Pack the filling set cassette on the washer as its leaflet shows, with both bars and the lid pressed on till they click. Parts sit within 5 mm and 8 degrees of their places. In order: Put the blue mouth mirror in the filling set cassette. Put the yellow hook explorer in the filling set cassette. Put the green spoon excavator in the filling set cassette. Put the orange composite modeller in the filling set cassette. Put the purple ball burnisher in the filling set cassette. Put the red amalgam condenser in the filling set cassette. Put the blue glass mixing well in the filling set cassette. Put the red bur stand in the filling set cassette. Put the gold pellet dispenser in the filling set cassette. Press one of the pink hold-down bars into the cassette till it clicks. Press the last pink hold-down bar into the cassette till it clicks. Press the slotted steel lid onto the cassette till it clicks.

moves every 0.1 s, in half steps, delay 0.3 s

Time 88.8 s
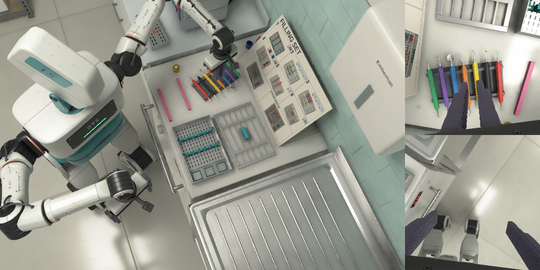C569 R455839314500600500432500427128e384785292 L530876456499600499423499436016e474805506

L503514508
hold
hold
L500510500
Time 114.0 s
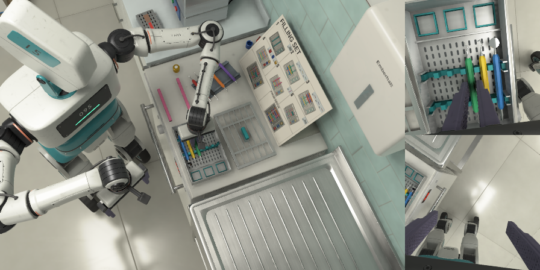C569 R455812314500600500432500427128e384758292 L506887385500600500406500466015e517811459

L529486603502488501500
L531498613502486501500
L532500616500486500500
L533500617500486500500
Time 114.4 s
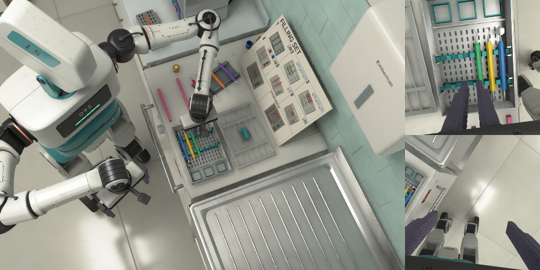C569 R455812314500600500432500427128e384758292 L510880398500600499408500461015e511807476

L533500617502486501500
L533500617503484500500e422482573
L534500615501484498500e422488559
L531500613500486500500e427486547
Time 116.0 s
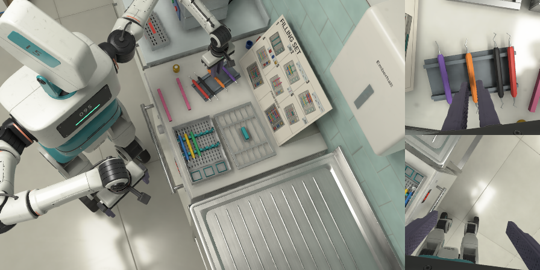C569 R455812314500600500432500427128e384758292 L527884460499600500422500438015e474797510

L500522500
L500518500
L500512500
L500506500
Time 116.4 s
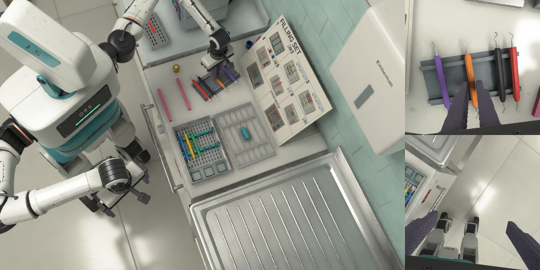C569 R455812314500600500432500427128e384758292 L526889460500600500422500438015e475797509

hold
hold
L500500500500500500485
hold
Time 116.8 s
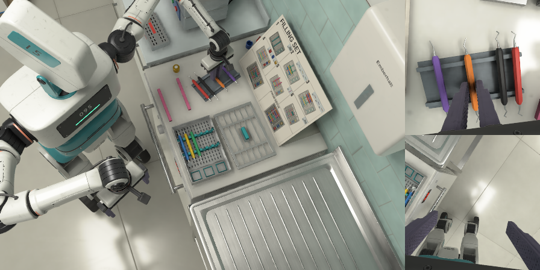C569 R455812314500600500432500427128e384758292 L526890460500600500422500438015e476797509

hold
hold
L500496500
L500482500
L501466496
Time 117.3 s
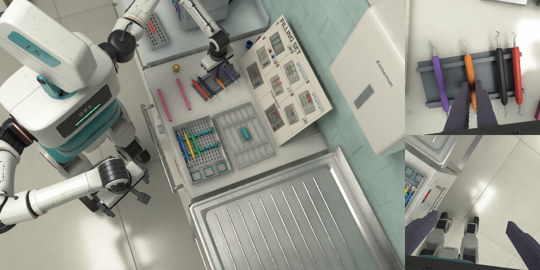C569 R455812314500600500432500427128e384758292 L526890460500600500422500438011e476797509

L499450477502502501500
L497444455504506501500
L494464425506510502500
L492488400505512504500
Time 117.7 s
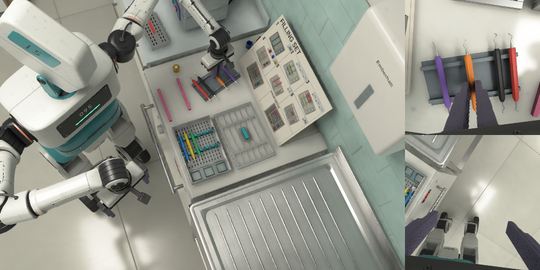C569 R455812314500600500432500427128e384758292 L526882456500600500421500439011e475797509

L493500390505512504500
L493500390505514504500
L492500391505514504500
L491500389505514504500
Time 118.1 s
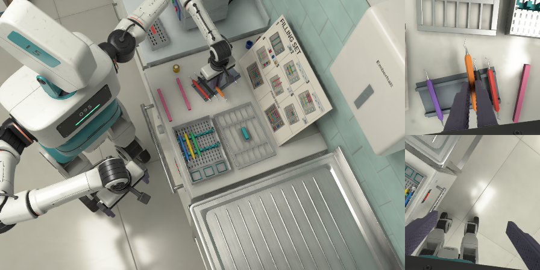C569 R455812314500600500432500427128e384758292 L525879435497600505416500446011e491800500

L491500389504514501500e572516400
L493500390504514501500
L493502398504512501500
L493506408503512503500
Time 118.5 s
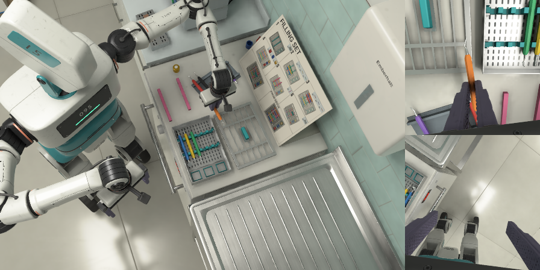C569 R455812314500600500432500427128e384758292 L523879413496600509411500455011e508806480

L496512435502508501500
L498518466500504500500
L499514489
hold
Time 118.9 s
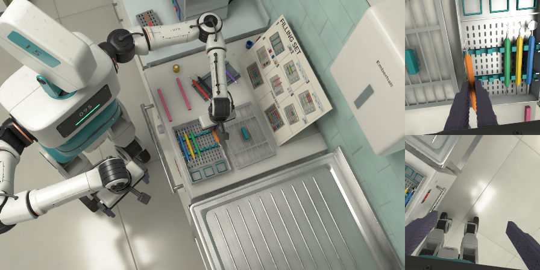C569 R455812313500600500432500427128e384758292 L522880393495599513407500462011e517809460

hold
L500500500
L500502500
L498512499502500501500
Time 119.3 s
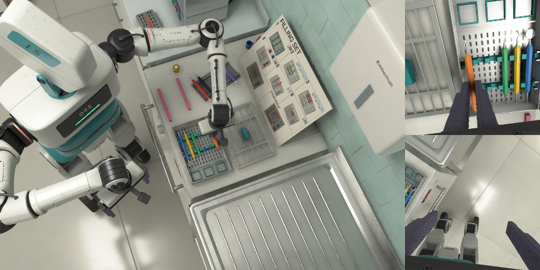C569 R455812314500600500432500427128e384758292 L522882392495599512407500463011e517809459

L497522500
L499524502
L502520501
L503516500
L503514500
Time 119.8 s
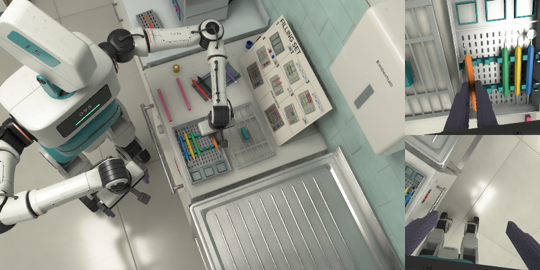C569 R455812314500600500432500427128e384758292 L522885392495599513407500463011e517811458

L502512501
L500510500
hold
hold
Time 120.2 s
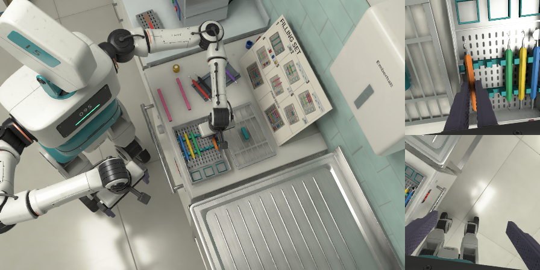C569 R455812314500600500432500427128e384758292 L522889392494599513407500463011e517812458

L500502500500500500510
L500502500500500500504
hold
hold
hold
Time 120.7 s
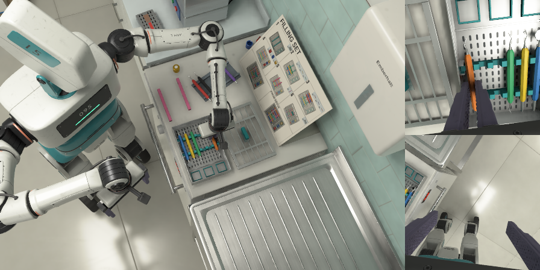C569 R455812314500600500432500427128e384758292 L522889392495599513407500463020e517812458

hold
L498498499
L496486499
L496470502
L503458524498498499500
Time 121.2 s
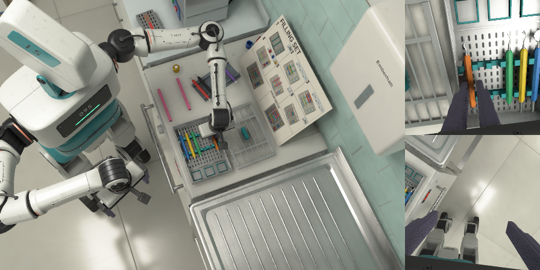C569 R455812314500600500432500427128e384758292 L522889392495599513407500463015e517812458

L512456550498494499500
L521472582497490500500
L528490607496488499500
L529500619494488498500
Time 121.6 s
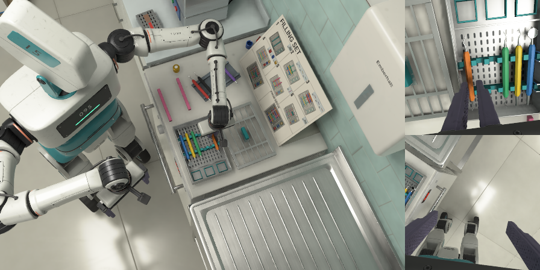C569 R455812313500600500432500427128e384758292 L522883396495599512408500462015e516809464

L527500617494486498500
L527498617494486498500
L530500617497486497500
L530500617497488497500e432480568
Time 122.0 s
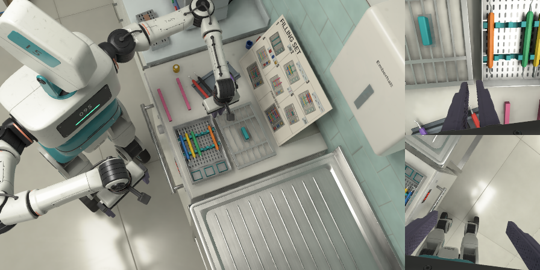C569 R455812314500600500432500427128e384758292 L528880419496600507411500453015e504805487

L530500617495488496500e430484558
L529500613495486496500e434486548
L525502605497488497500e448490534
L518510574497492497500
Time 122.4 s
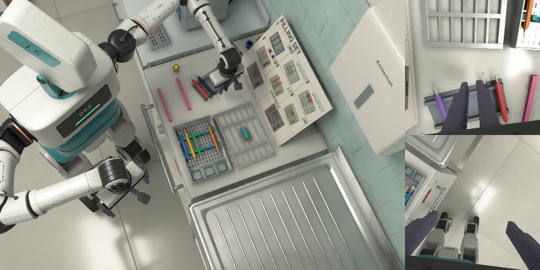C569 R455812314500600500432500427128e384758292 L534880445498600503417500445015e488800502

L511518542498494499500
L505516518
hold
L500500500501500498500
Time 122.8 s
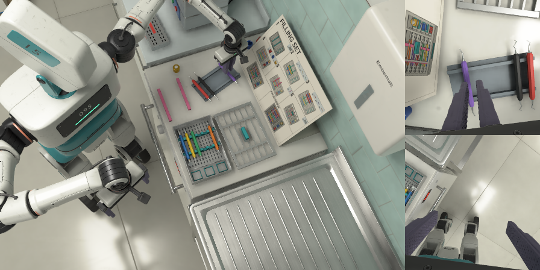C569 R455812314500600500432500427128e384758292 L539882465499600500422499438015e479798508

hold
L500502500
L500512500
L500522500
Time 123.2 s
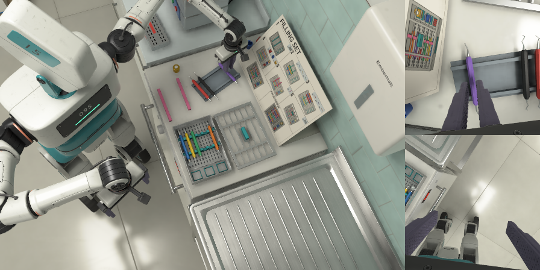C569 R455812314500600500432500427128e384758292 L539883466500600500422500438015e479798508

L500526500
L500526500
L500522500
L500514500
